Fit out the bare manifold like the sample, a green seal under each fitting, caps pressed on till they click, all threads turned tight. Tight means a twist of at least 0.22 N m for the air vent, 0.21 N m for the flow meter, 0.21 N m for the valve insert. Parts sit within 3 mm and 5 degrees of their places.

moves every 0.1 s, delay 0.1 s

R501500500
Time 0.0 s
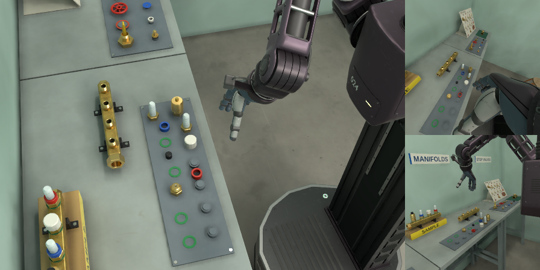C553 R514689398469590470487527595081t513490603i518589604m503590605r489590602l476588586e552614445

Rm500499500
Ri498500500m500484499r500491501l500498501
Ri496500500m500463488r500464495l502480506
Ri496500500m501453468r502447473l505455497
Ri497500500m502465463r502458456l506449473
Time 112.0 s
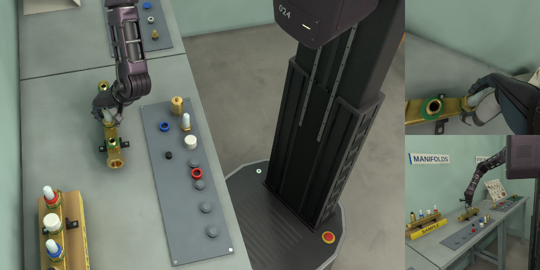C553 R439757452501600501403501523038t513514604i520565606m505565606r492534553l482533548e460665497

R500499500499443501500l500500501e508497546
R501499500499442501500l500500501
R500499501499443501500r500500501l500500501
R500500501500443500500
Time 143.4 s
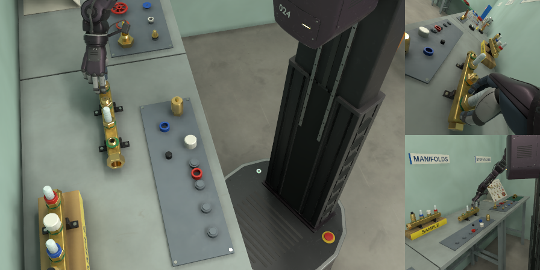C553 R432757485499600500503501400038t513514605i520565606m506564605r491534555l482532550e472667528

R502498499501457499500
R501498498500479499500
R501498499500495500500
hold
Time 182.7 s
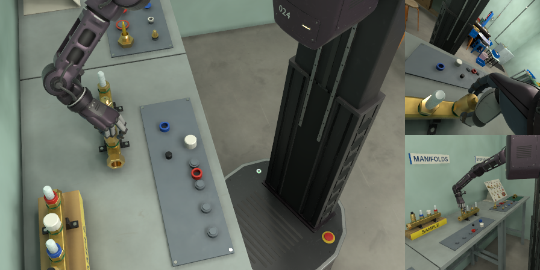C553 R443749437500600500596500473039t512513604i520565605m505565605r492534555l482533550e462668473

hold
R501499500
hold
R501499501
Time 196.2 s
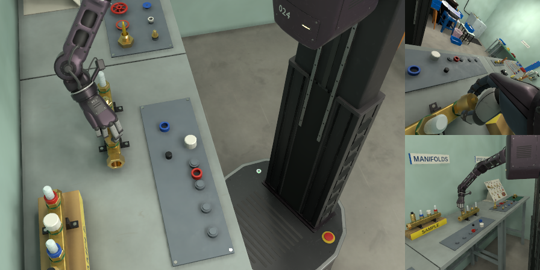C553 R443750437500600500569500428031t512515604i520559605m505560606r492534555l482533550e459662487

R501499500500502500500t502517497i499496499m500494498r500500498l500500498
R501499501500506500500t503526493i499491497m500489496
R501500500500524500500t502519495i499492498m500491497r500500497l501500498
R502499499500544500500t502519495i499491498m500489497l501501498
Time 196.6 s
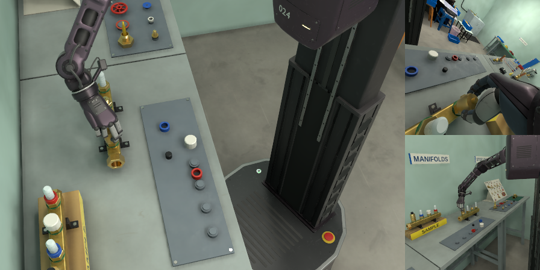C553 R443750437500600500563500422028t512518604i520558605m505559605r492534553l482533548e459661491

R502499499500554500500t502521495i498490498r500500498
R502499499500556500500t503524493i498489497m499488496r499500498l500500498
R502499498500557500500t505526492i498488497m499486495r499500498l500500498
R501499498499557500500t506527491i498488496m499485494r500500498e498489496
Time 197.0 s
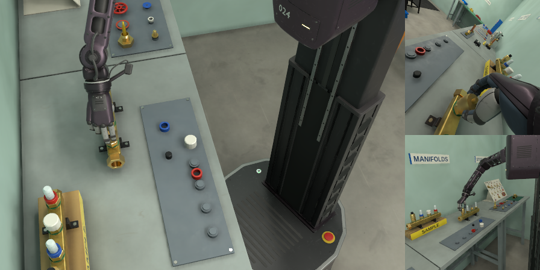C553 R443750437500600500491500400028t510518604i520558605m505559606r492534551l482533546e458653498

R501499498500556500500r500501498l500500498e501506501
R501499499501556500500t506528491r500501498e504521506
R501499500501555500500e505528500
R501499500501556500500
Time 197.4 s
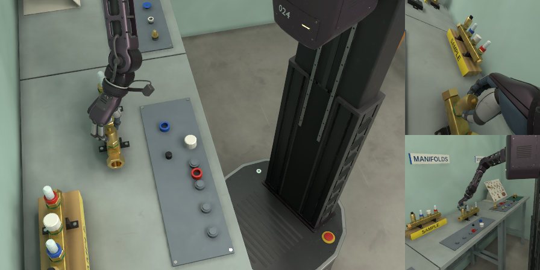C553 R443750436500600500428500431027t511518604i520557605m505558605r492534549l482533544e458656498

R501499499501556500500
R502499499500556500500e503516466
R502500499500556500500e502506457
R502500500501557500500e502496450
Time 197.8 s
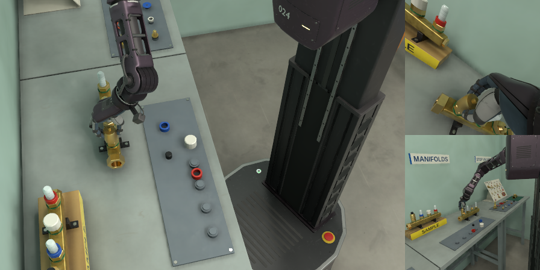C553 R443750437501600500401501515027t510519604i520558605m505559605r492535548l482533544e460665485

R502500500501556500500t508527491r500501499l500501499e504489447
R502499500501553500500e506488452
R502498498500536501500t514526491i498487496
hold
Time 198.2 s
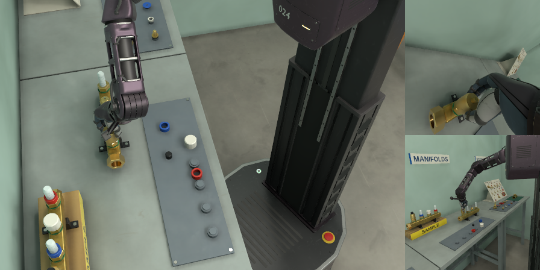C553 R443750438501600501438500578024t505521603i520558605m505556605r492535547l482534543e462662468

Rt516525491i497485496m500490496r500501500l500501500
hold
Rt513519495i497488497m500492498
R498499496499501500500t505506499i500496499m500497499e501496495
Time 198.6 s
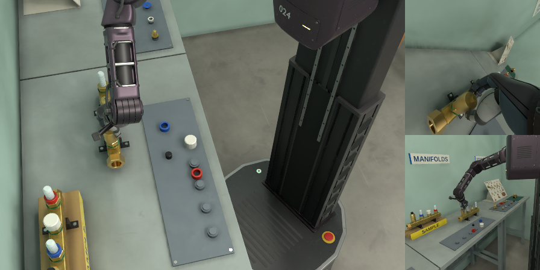C553 R444750438500600501442499582024t505521603i520559605m505556605r492536547l482535543e462662467

Rt500499500i501501500m500501500r500499500l500499500e501494493
Rt500497500i501503500m500503500
R499498496499499500500t501495500i500505500m500505500
R500495497499494499500t505492501i500508500m500508500r500500501l500500501e498491498
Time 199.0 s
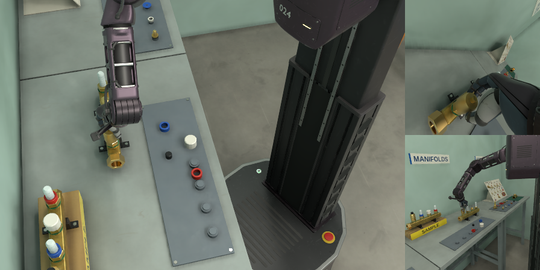C553 R443750437500600500443500582031t505517603i521562605m505560605r492535547l481534543e462660466

R501490498500487500500t507494501i499504500m500508500r500499505l501499505e496486503
R501484500500478500500t506497501i499501500m500505500l500500504e493481511
R500480503500470500500t504500500m500501500l500500502e491479522
R499480507500461500500m500499500r500500502l500500501
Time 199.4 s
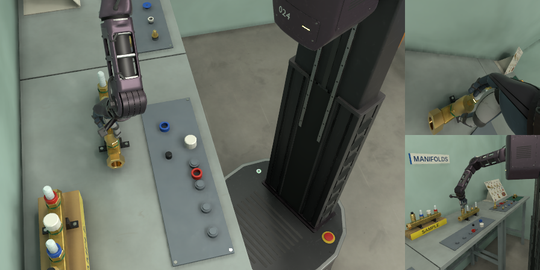C553 R443745437500600500425500566042t511512604i520566605m505567605r492534552l482534547e460655468

R499483512500455500500t501501500r500500503l501499503e491484547
R499487516500452499500m500499500e494497566
R497491519499452500500e501507577
R495495524499452500500e511513583
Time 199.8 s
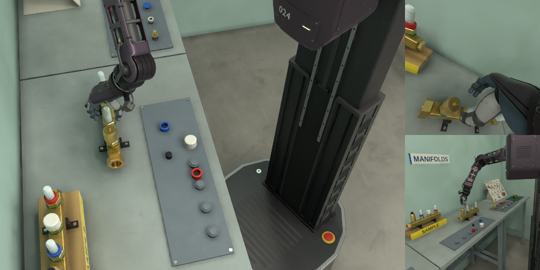C553 R442739442501600501400501508040t512513604i520566605m505566605r492534555l482533550e457649486

R495498527499452500500e519513579
R494501530500451501500e522504567
R494504529499452501500e520497550
R494507526499458500500e513494529
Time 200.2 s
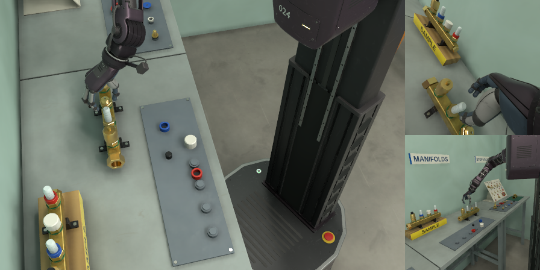C553 R439739454500600501419501441040t512513604i520566605m505566605r492534555l482533550e463653518

R495509523500463500500e505489512
R494508519499469501500e495485494
R493506512498480502500
R497505507500488500500
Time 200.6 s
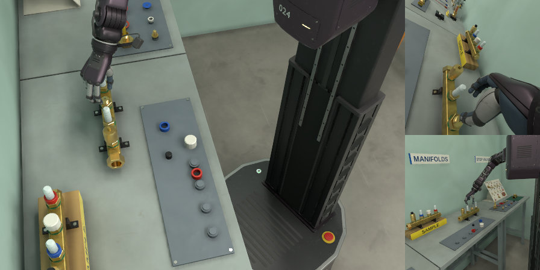C553 R436742463499600499460499408040t512513604i520566605m505566605r492534555l482533550e465648523

R501505505501492499500
R501504505501492499500
R501505506501492499500
R501505506501492499500
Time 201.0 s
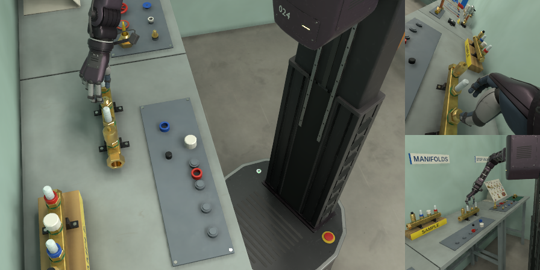C553 R436744465499600499470499405040t512513604i520566605m505566605r492534555l482533550e464647521

R500505505500492500500e501507501
R499505504500492500500e502508502
R499512503500492500500
R500520503500493501500
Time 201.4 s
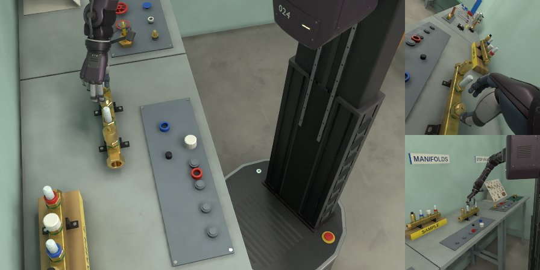C553 R435748468500600500483500401040t512513604i520566605m505566605r492534555l482533550e464651520

R501520502500496501500
R501515500e501517497
R501511499e502513499
R501508500500500500500e502511500
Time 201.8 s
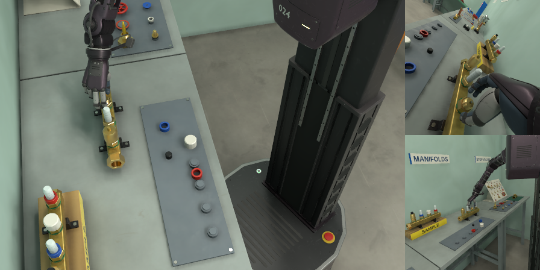C553 R435755469500600500487500401040t512513604i520566605m505566605r492534555l482533550e464657519

R501506500
R501504499
R501502499
hold
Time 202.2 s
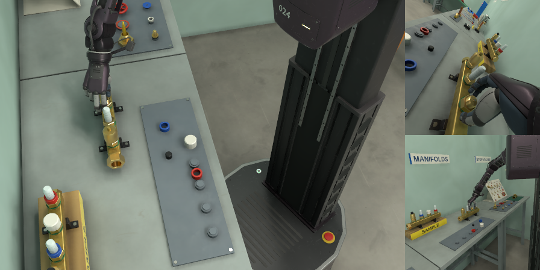C553 R435757469500600500487500401040t512513604i520566605m505566605r492534555l482533550e465660519

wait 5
R500500500
hold
hold
hold
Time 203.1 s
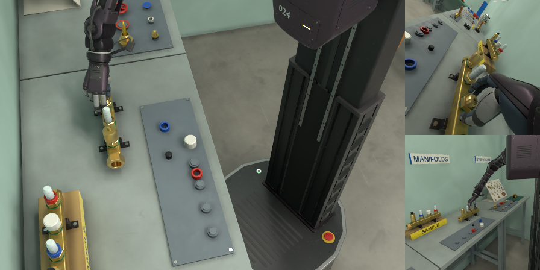C553 R435758469500600500487500401040t512513604i520566605m505566605r492534555l482533550e465660519

Rt500505500i500495500m500495500
R501499499500501500500
Ri500495500m500495500
R501499500500501500500t500504500i500495500m500495500
R501499500500501500500t500504500i500495500m500495500
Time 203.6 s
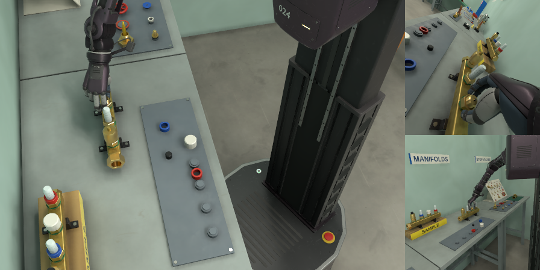C553 R435758469500600500486500401029t512518604i520560605m505560605r492534555l482533550e465660519

R501499500501502500500t500504500i500494500m500499500
Rt500499500i499498500m500499500
R501500500500503500500t501509498i499494498m500494498
R502500500500512500500t502519494i498489497m500489496r500500497l500500498
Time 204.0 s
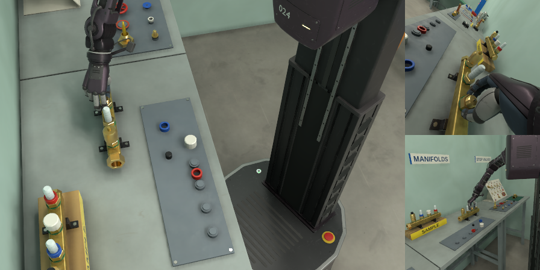C553 R435758468500600500483500402026t512519604i520558606m505559606r492534555l482533550e465660519

R501499500500523500500t503527491i498486496m499486495
R501499500500530501500i498487496l501500498
R501499500500533501500t505526491i498487496m499486495r500500498l501500498
R502499500500534500500t507523492i498488496m500490496r500500498
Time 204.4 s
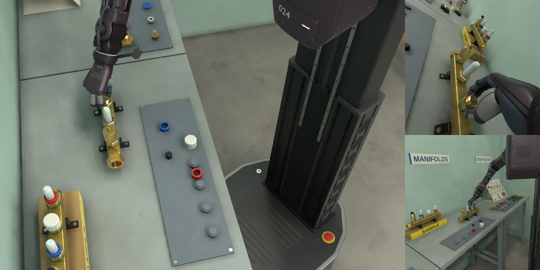C553 R435758469500600500446500416021t508523604i521556605m504556605r492534552l483533547e468661524

R501499499500533500500t510524491i498486495m500489495r500500498l500500498
R501499499500532500500r499500498l500500498
R501499499500528500500t514524491r499500498
R501498500500518500500t516524492i496487496r500500498l500501498
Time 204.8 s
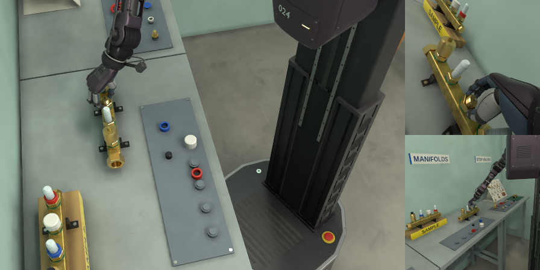C553 R435758469501600500415500447019t503524603i522555605m504556605r492534549l482533545e470665526

R501498500t518524491m500488495r500501498
hold
Rt520524491i495486495l500501499
Rt516518495i496489497m500491497
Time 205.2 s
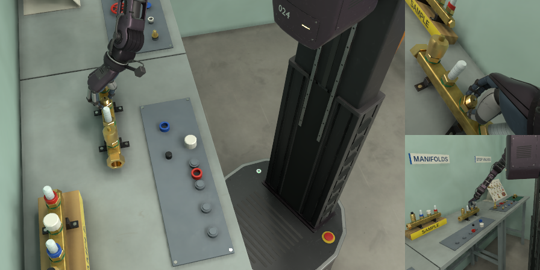C553 R435758469501600500412500452019t503524603i522555605m505556605r492535548l482534543e470666526

Rt506506499i499496499m500497499
R501499499501502501500t500499500i501501500m500501500l500499501
Rt500497500i500503500m500503500
R502498499500500500500t500495500i500505500m500505500
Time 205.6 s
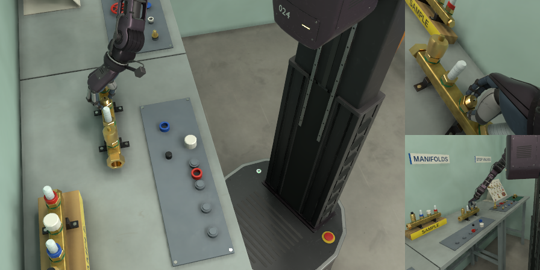C553 R435758469500600500412500453023t502522603i523557605m505558605r492535547l482534544e470666525

R502491499t506489501i499510500m500510500r500500503l500500501
R503483498t509490501i498508500m500506500r500499503l501499504
R508472495500500502500t508495501i498504500r500499506
R516465489499499505500i498500500
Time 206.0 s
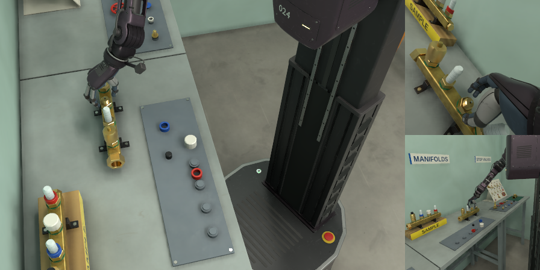C553 R436753468500600500412500452041t509512604i521566606m505566605r492534550l482533546e470664527

R530468480497498512500e503495507
R543476471493497520500t501501500r500500502l500500502e501509497
R551489464489496524500
R553501462486496523500
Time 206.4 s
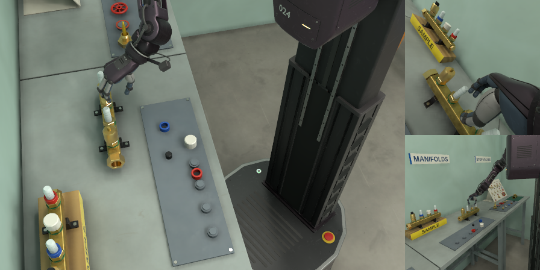C553 R449741459479597493416478450040t512513604i520566606m505566605r492534555l482532549e471662529

R553511461485496515500t501500500
R552516462488495505500e518552480
R550520462496495494500e524548485
R548522463504495485500e526543484
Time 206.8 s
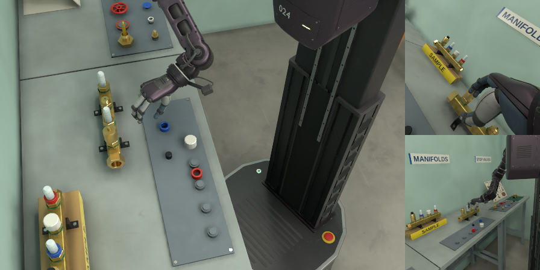C553 R472746441467591475424459450040t512513604i520566606m505566605r492534555l482533550e478687519

R545524463511496480500e519535474
R543526463515496479500e511529461
R537525466515497483500e507523456
R531522473513497489500e508518460
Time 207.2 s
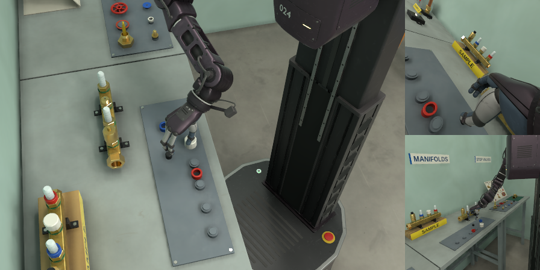C553 R489756428492599489419487442040t513513604i520565606m505566605r492534555l482533550e483698509

R523519482509498494500
R515515489504498497500
R507509495501499499500
R503505498
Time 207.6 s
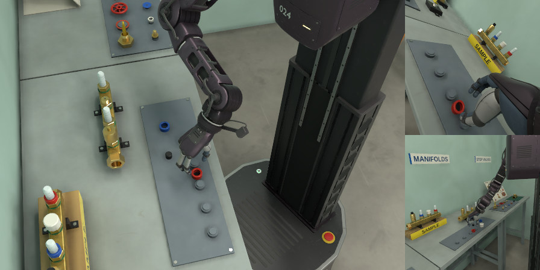C553 R498763421500600500421500439040t513513604i520565606m505566605r492534555l482533550e487704496

hold
R501501499
hold
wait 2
R500504499
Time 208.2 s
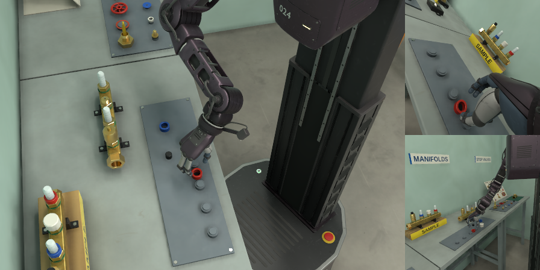C553 R498764421500600500421500439040t513513604i520565606m505566605r492534555l482533550e487705495

R500508499
R501514499
R501516499
R501515500
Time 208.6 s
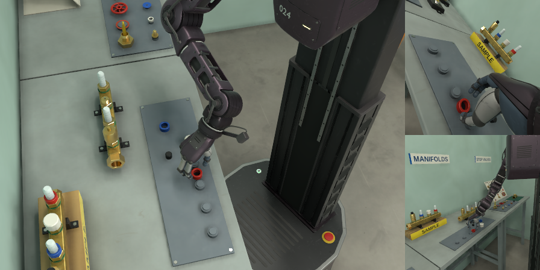C553 R498769421500600500421500439040t513513604i520565606m505566605r492534555l482533550e488705495

R501511500
R501507500
R500504499
hold
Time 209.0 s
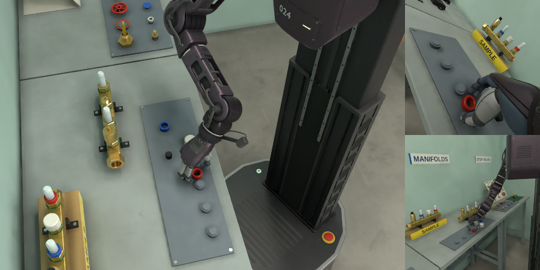C553 R498773421500600500421500439040t513513604i520565606m505566605r492534555l482533550e490707495

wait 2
Rt500505500i500495500m500495500
hold
Ri500494500m500495500
Rt500504500i500494500m500495500
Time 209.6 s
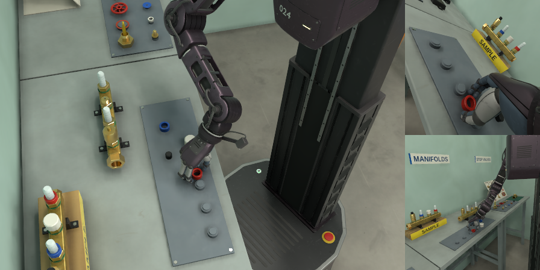C553 R498773421500600500421500439033t513516604i520562606m505562605r492534555l482533550e490707495

Ri500494500m500496500
Rt500503500i500494500m500495500
Rt500501500i500494500m500495500
Rt500499500i500499499m500498500
